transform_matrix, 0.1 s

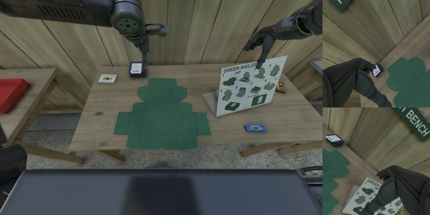R 469 -311 1238, 0 0 -100, 100 0 0, 81, tips 13 -10 103, 18 89 104, 3 90 105, -11 90 102, -24 88 86. L 506 58 1211, 0 0 -100, -100 0 0, 81, tips 13 10 103, 18 -89 104, 3 -90 105, -11 -90 102, -24 -88 86. Base. Head 0 58. Camera 116 -1 1473, 53 0 -85, 0 -100 0
right matrix: 0.000 1.000 0.005 0.469 1.000 0.000 0.002 -0.311 0.002 0.005 -1.000 1.238; gripper: 0.081; thumb: 0.013 -0.010 0.103; index: 0.018 0.089 0.104; middle: 0.003 0.090 0.105; ring: -0.011 0.090 0.102; little: -0.024 0.088 0.086
left matrix: 0.001 -1.000 0.003 0.506 -1.000 -0.001 0.002 0.058 -0.002 -0.003 -1.000 1.211; gripper: 0.081; thumb: 0.013 0.010 0.103; index: 0.018 -0.089 0.104; middle: 0.003 -0.090 0.105; ring: -0.011 -0.090 0.102; little: -0.024 -0.088 0.086
base: 0.000 0.000 0.000
head: 0.000 1.011

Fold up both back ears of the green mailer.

right matrix: 0.000 1.000 -0.002 0.477 1.000 0.000 0.001 -0.311 0.001 -0.002 -1.000 1.234
left matrix: 0.001 -1.000 -0.002 0.514 -1.000 -0.001 0.002 0.058 -0.002 0.002 -1.000 1.207
head: -0.002 1.010
